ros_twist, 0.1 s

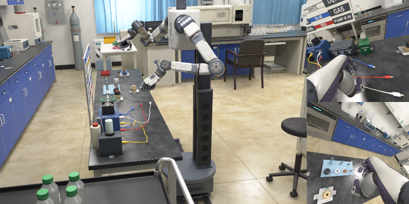R 436 -288 334, 0 0 -100, 84 -55 0, 12, tips 17 28 107, 18 66 108, 6 44 74, -10 40 66, -21 39 60. L 342 225 137, 13 -32 -94, -93 -36 -1, 13, tips 17 -28 107, 17 -67 108, 6 -44 74, -10 -40 66, -22 -39 60. Base. Camera 584 2206 725, -13 -94 -32, -99 15 -3

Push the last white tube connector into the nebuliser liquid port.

right_twist: {linear: {x: 0.000, y: 0.000, z: 0.000}, angular: {x: 0.00, y: 0.00, z: 0.00}}
right_gripper: {position: 0.012}
right_thumb: {thumb_x: 0.000, thumb_y: 0.000, thumb_z: 0.000}
right_index: {index_x: 0.000, index_y: 0.000, index_z: 0.000}
right_middle: {middle_x: 0.000, middle_y: 0.000, middle_z: 0.000}
right_ring: {ring_x: 0.000, ring_y: 0.000, ring_z: 0.000}
right_little: {little_x: 0.000, little_y: 0.000, little_z: 0.000}
left_twist: {linear: {x: -0.060, y: -0.204, z: -0.109}, angular: {x: 0.04, y: 0.00, z: -0.80}}
left_gripper: {position: 0.012}
left_thumb: {thumb_x: 0.000, thumb_y: 0.000, thumb_z: 0.000}
left_index: {index_x: 0.000, index_y: 0.000, index_z: 0.000}
left_middle: {middle_x: 0.000, middle_y: 0.000, middle_z: 0.000}
left_ring: {ring_x: 0.000, ring_y: 0.000, ring_z: 0.000}
left_little: {little_x: 0.000, little_y: 0.000, little_z: 0.000}
cmd_vel: {linear: {x: 0.000, y: 0.000}, angular: {z: 0.00}}
